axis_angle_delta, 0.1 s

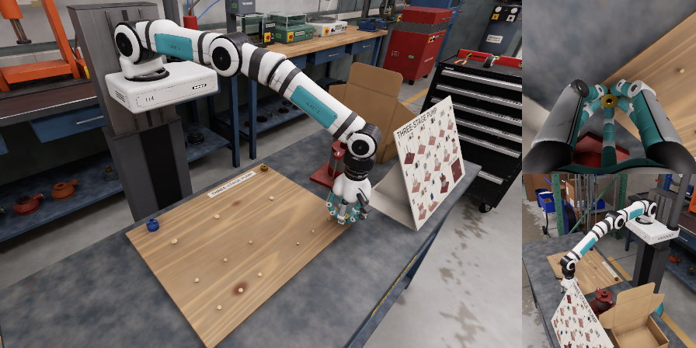R 764 217 27, 0 0 -100, -100 6 0, 22, tips 0 -18 146, 17 -6 146, 11 16 146, -11 16 147, -17 -6 146. Base. Camera 1030 -377 609, -59 56 -59, 68 73 1

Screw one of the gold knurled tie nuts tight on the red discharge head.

position: 0.0 0.0 0.3; gripper: 0.7; thumb: 0.0 1.6 -1.0; index: -2.2 0.9 -1.4; middle: -1.3 -1.9 -1.3; ring: 1.4 -2.0 -1.5; little: 2.2 0.8 -1.4
base: 0.0 0.0 0.0
